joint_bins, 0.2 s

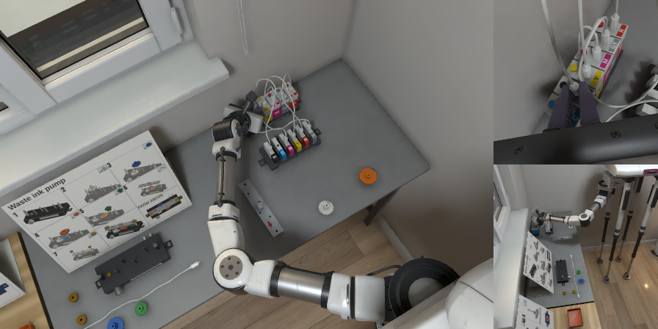R joints -55 78 92 84 -102 -43 33, 903 -11 119, 46 -58 -67, -78 -62 -1, 11. Torso joints 652. Base. Camera 309 246 1245, 37 -12 -92, -49 -87 -8

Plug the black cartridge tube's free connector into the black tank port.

128 127 128 128 129 128 128 1 128 128 128 128
